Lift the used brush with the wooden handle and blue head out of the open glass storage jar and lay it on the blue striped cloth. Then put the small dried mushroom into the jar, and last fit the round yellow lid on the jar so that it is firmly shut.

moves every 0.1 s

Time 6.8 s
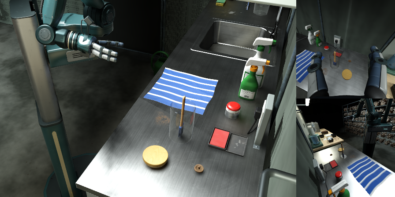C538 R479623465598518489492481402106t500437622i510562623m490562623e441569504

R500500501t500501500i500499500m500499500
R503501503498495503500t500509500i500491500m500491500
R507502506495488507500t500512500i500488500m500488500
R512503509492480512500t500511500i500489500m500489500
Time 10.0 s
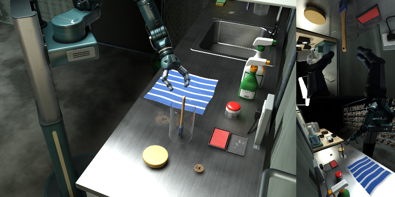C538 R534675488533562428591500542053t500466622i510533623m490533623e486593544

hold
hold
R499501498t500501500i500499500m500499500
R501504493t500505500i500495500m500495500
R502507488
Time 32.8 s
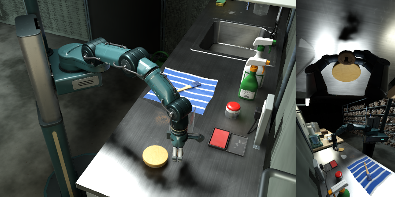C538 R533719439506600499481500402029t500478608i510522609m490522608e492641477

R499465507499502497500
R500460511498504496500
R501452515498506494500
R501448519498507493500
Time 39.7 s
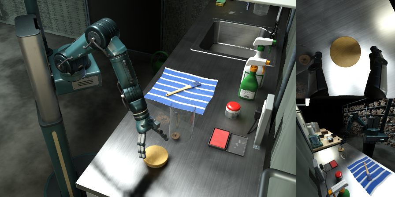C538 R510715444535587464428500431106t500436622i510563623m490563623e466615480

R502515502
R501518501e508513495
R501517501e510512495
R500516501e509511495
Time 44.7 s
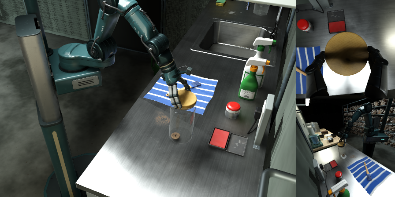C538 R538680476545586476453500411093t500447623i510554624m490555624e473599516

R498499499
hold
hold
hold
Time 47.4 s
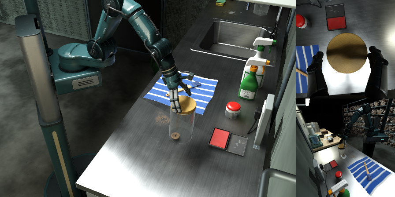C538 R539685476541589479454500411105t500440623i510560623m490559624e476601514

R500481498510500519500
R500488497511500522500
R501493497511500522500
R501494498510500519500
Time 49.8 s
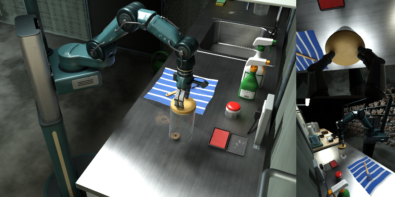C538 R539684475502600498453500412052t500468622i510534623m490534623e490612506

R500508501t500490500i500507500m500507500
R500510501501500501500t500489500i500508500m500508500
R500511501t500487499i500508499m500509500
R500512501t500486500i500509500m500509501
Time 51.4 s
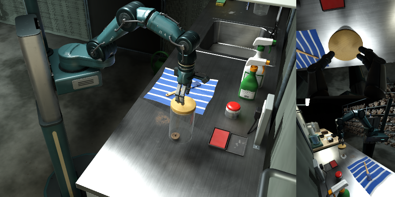C538 R539678475502600499453500412053t500467622i510536623m490532623e489611506

Rt500492500i500504500m500507500
hold
hold
Rm500504500
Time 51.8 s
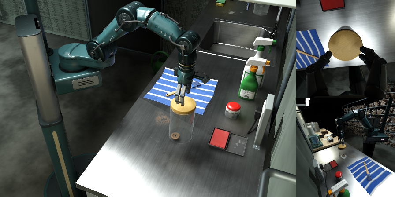C538 R539678475502600499453500412063t500461622i510539624m490538623e489611506

R498497501500500499500t500496500i500504500m500504500
R495484502499500497500t500489500i500512500m500512500
R490471505497500495500t500480500i500519500m500520500
R481467510494500489500t500480500i500520500m500520500
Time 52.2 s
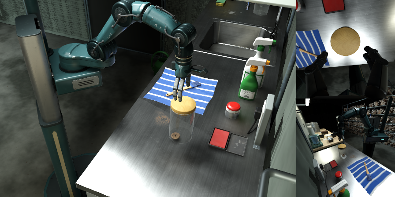C538 R537670476508600496453500412092t500446623i510553624m490553624e485607508

R472469515490500482500i500514499m500514499
R467471518489500479500t500494499
R468475518489500480500m500502500
R474481514491500484500e450493533
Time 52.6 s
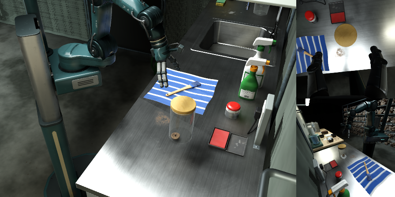C538 R524658483537591480453500412106t500437622i510562623m490563623e461596526

R480487509493500488500
R489493504497500493500
hold
R500500500
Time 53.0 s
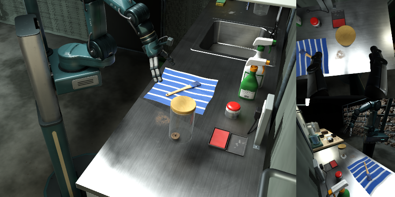C538 R521655485545586477453500412106t500437622i510562623m490563623e450596533

hold
hold
hold
hold
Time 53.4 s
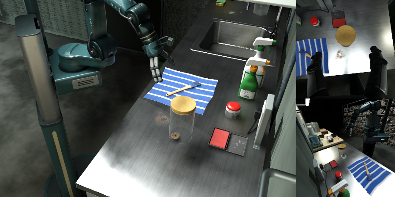C538 R521655485545586477453500412106t500437622i510562623m490563623e451595532

hold
hold
hold
hold
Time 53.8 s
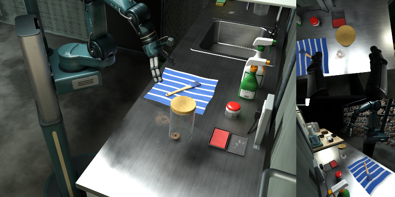C538 R521655485545586477453500412106t500437622i510562623m490563623e451595532

done
